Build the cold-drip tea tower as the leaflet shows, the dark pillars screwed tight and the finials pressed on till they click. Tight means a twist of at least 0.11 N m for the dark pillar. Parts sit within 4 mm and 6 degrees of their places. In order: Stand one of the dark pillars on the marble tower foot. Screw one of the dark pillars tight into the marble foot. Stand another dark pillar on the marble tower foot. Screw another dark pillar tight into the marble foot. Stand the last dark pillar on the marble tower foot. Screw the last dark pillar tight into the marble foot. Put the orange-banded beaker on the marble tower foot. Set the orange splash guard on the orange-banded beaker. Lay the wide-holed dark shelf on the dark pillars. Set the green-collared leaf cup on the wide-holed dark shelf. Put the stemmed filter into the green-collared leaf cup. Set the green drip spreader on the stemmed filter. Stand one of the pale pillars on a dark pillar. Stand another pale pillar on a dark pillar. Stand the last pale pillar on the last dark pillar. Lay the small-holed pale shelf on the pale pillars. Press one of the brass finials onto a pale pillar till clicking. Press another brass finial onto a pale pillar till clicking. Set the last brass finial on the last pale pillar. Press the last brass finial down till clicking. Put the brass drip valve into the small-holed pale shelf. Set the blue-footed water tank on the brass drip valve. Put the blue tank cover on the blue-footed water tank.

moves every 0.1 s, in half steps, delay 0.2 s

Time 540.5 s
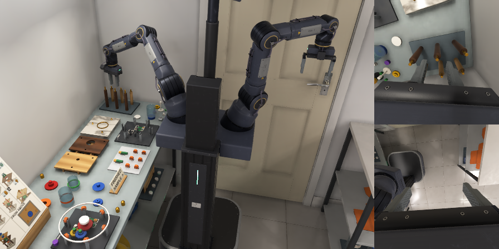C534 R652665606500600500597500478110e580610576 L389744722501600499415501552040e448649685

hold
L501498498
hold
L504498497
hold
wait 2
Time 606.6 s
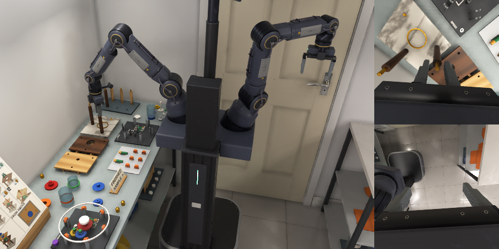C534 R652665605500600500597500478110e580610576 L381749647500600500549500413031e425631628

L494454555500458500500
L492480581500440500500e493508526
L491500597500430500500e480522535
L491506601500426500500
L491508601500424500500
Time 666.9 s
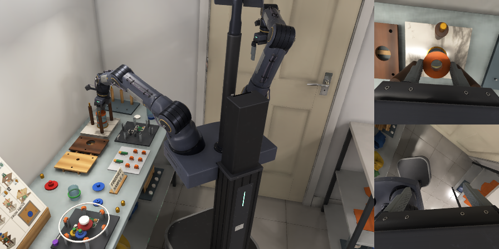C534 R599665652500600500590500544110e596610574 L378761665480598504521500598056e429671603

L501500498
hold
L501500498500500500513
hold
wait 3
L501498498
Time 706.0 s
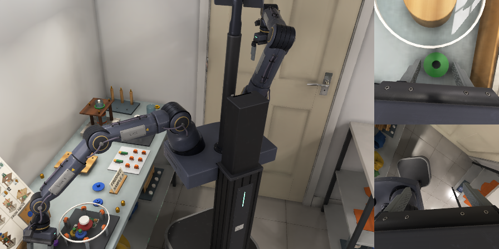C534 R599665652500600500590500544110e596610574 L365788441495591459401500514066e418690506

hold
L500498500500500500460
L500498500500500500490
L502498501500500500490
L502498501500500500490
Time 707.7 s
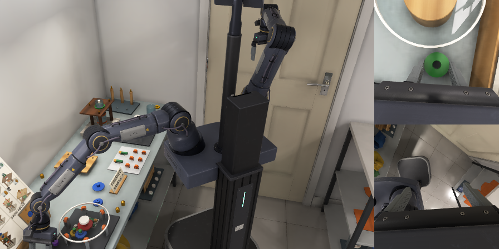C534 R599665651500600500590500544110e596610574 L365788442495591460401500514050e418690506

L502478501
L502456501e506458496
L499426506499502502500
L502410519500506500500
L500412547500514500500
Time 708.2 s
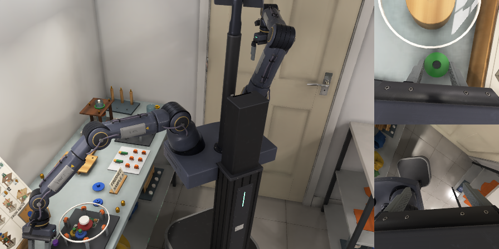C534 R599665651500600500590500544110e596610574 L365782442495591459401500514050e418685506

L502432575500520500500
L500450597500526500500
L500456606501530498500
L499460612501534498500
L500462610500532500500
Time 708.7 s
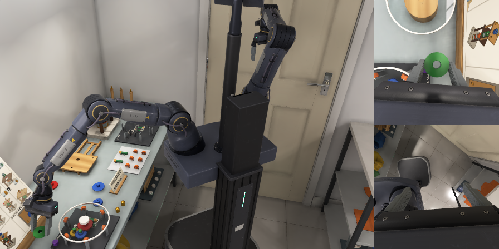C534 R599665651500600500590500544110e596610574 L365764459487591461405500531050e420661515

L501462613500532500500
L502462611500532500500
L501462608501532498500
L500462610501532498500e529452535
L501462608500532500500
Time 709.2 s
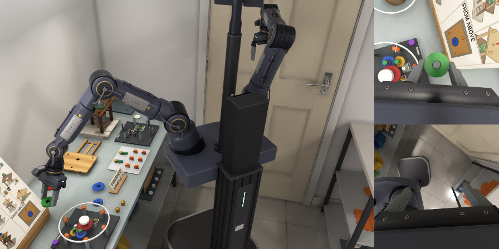C534 R599665652500600500590500544110e596610574 L364754488476591466418500557050e424643529

L501462613500532500500
L502462611500532500500
L501462613500532500500
L501462608500532500500
L502464602501528498500
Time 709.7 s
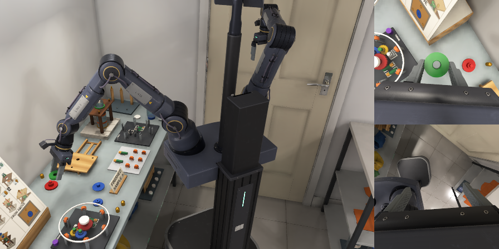C534 R599665652500600500590500544110e596610574 L364744517468591474438501579050e432632539

L503472582503524499500
L501480555502516501500
L500490527500508500500
hold
hold
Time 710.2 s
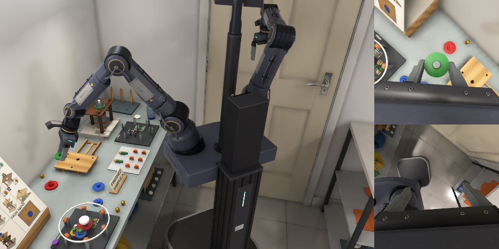C534 R599665652500600500590500544110e596610574 L364737538463591482456500590050e438626544

hold
L503498499
hold
B503499496
B512497484
B524493466
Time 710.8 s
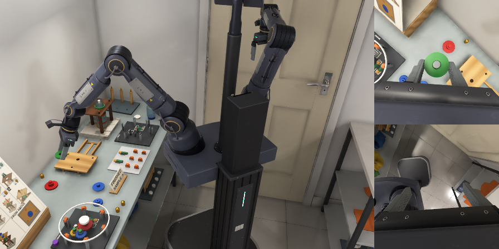C534 R599665652500600500590500544110e596610574 L364737539464591482456501590050e438626545

B535490450
B543487438
B547485433
B548485431
B543487438
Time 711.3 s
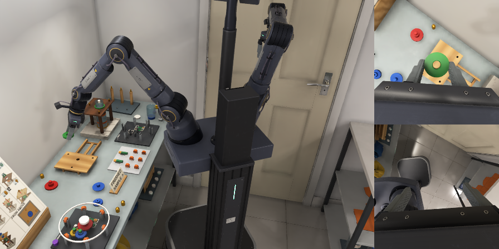C534 R611665658500600500596500529110e596610580 L361737583461591488471500596050e435625572

B535489449
B525492464
B512497482
hold
hold
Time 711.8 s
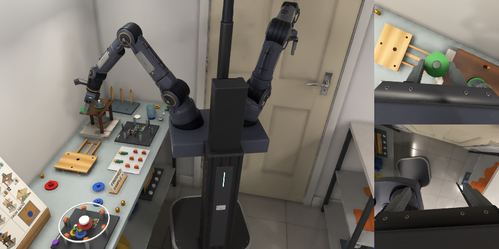C534 R626665664500600500599500511110e597610590 L367737636460591495489501599050e438625615

hold
hold
hold
hold
hold
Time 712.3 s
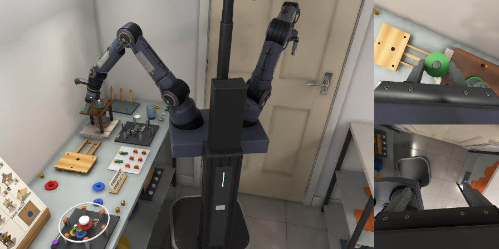C534 R626665663500600500599500511110e597610590 L367737636460591495489501599050e438626616

L506490514500506500500
L514482534500512500500
L526472563500520500500
L534468583500526500500
L537472598502530501500
L537482598502530501500
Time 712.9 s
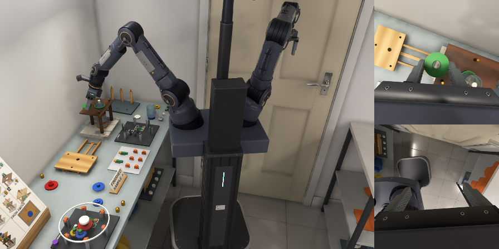C534 R626665663500600500599500511110e597610591 L368735640460591497495501600050e440624617

L531492579500526500500
L521498551500518500500
L510498523
L504498506
hold
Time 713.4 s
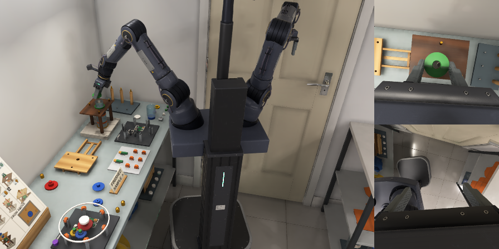C534 R626665663500600500599500511110e597610591 L377730664460591508520501598050e442623620

hold
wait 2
L501498498500502500500
hold
hold
L502506496
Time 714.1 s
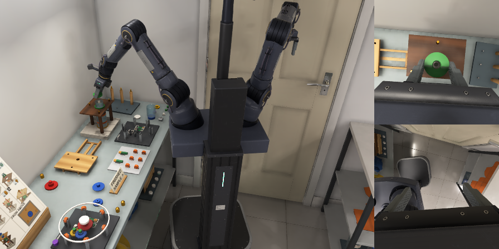C534 R626665663500600500599500511110e597610591 L377730665460591509522500598050e442623620

L504514497
L504524497
L503526499
L501524498
L501518498
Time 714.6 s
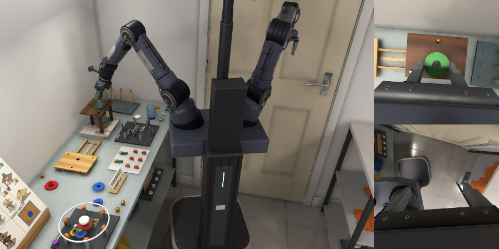C534 R626665663500600500599500511110e597610591 L378734665460591509522500598050e441624621

L503514499
L503512499
L501512498
L501510498
L501506498
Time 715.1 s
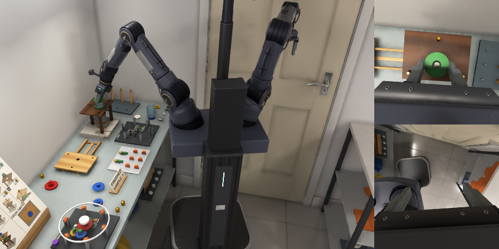C534 R626665663500600500599500511110e597610591 L378739665460591509522500598050e439627624

hold
hold
L503500499500500500512
hold
hold
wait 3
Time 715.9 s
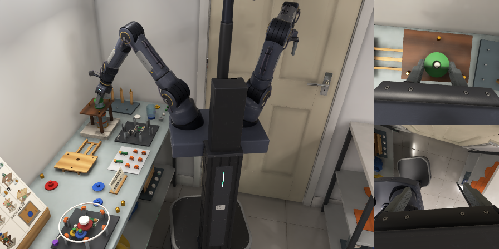C534 R626665663500600500599500511110e597610591 L378740665460591509522500598054e439627625

L501492498
L501482498
L502466505
L504446513
L509446536500504500478
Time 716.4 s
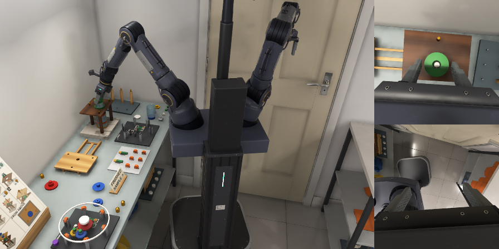C534 R626665663500600500599500511110e597610591 L378738665460591509522500598062e439627624

L513466563500508500500
L518492583500510500500e492516529
L521508599500512500500e486526545
L520518600500512500500e486534554
L520526600502514501500e487538561
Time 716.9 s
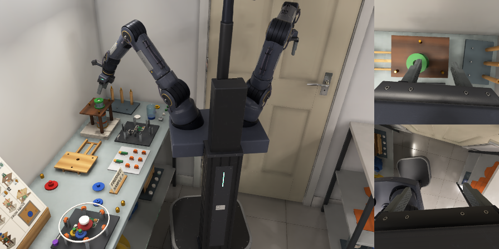C534 R626665663500600500599500511110e597610591 L381730680461591511527500596057e441625625

L520530598502512501500e489542562
L521532599502512501500e490546563
L521534599500512500500
L521534594500512500500
L520534593502512501500
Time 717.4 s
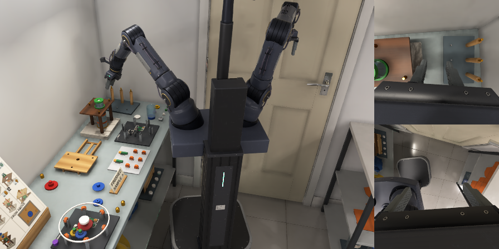C534 R626665663500600500599500511110e597610591 L386738706462591515538500593040e438636641

L519534595502512501500
L520534596502512501500
L521532591500512500500
L517526576500510500500
L514520556502508501500
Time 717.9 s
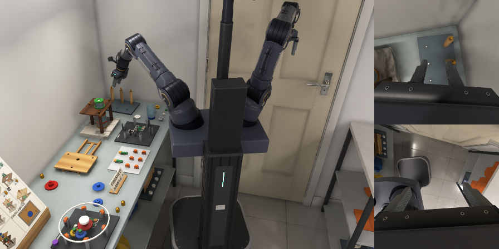C534 R626665663500600500599500511110e597610590 L391748732464591519547500588040e438652657

L507508530
L503502513502502501500
hold
hold
hold
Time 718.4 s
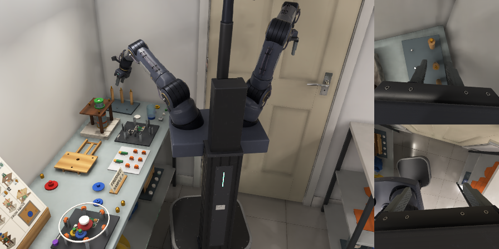C534 R626665663500600500599500511110e597610590 L393751742465591521552500586040e440663665

L501510498
L503526499500502500500
L504546497
L501558498
L501564498
L501562498
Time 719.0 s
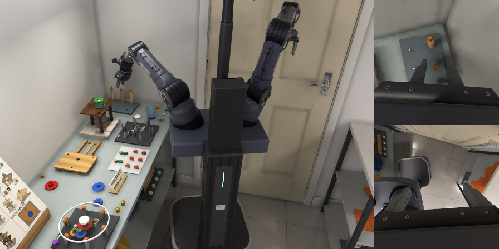C534 R626665663500600500599500511110e597610590 L393755743465591521552500585040e439666666

L501550498
L501534498
L501516498
hold
hold
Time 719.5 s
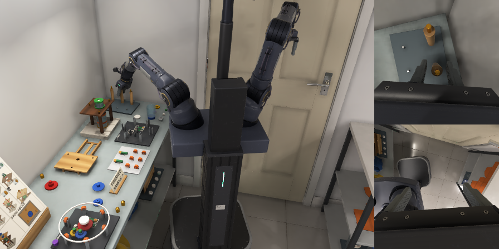C534 R626665663500600500599500511110e597610590 L393771743465591521552500585040e439675669

L501496498500500500460
hold
hold
hold
hold
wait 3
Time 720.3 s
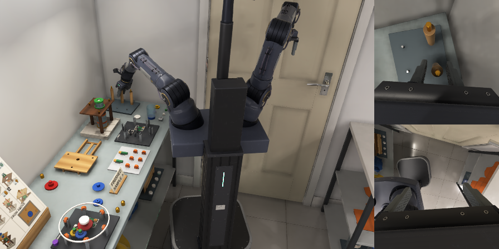C534 R626665663500600500599500511110e597610590 L393772742465591521552500585033e439676669

hold
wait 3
L501486498
L500470496e492482489
L495440484500498500500
L487418469500496500500
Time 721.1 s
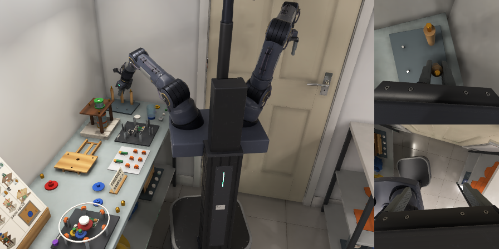C534 R626665663500600500599500511110e597610590 L393770742465591521552500585019e439675669

L477412448500492500500
L469424428500490500500
L462432416500490500500
L463436414498490499500
L462436413498488499500
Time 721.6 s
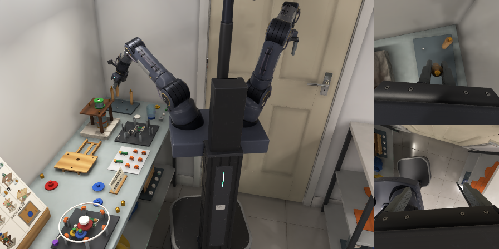C534 R626665663500600500599500511110e597610590 L388752730464591520547500588019e437658660

L462436413500488500500
L463438414500490500500
L463438414500490500500
L462444408500488500500
L461454406498488499500
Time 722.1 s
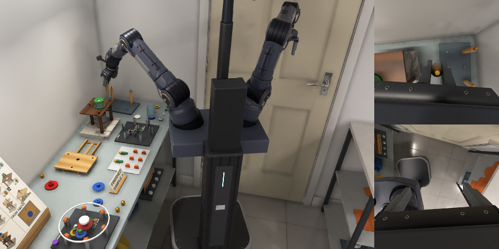C534 R626665663500600500599500511110e597610591 L377735708462591516539500592019e435642644

L458466402498488499500
L456474401500488500500e495478444
L455480398500486500500e494480445
L461486406500488500500
L469492428500490500500
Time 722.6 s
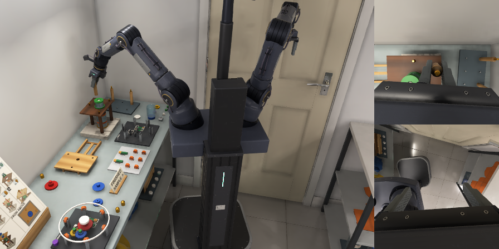C534 R626665663500600500599500511110e597610591 L367726686461591512530500595019e435632628

L481496450500494500500
L489496474500496500500
hold
hold
L503498499
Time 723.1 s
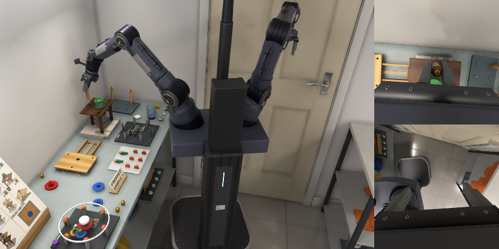C534 R626665663500600500599500511110e597610591 L360725669461591509522500597019e434630620

hold
L503506499
L503514499
L504522500499500502500
L503524499
L503522499
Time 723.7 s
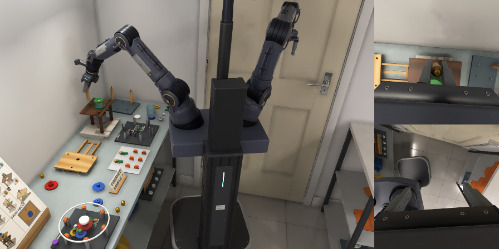C534 R626665663500600500599500511110e597610591 L360726669461592509522500598019e434630621

L502518496
L501514498
L501514498
L501514498
L503512499
